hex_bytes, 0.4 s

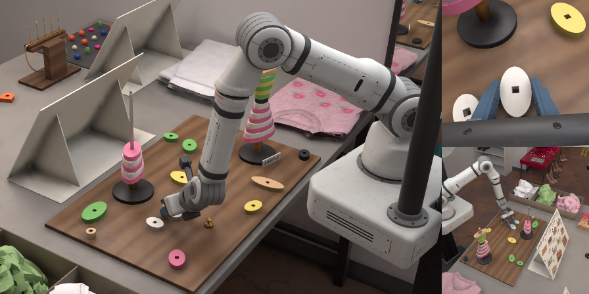R -76 1114 1502, -38 70 60, 85 1 53, 41. Camera 1144, 2 52 85, 100 -4 0

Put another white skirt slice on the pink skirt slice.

95F7F26DD7C0803839B7D
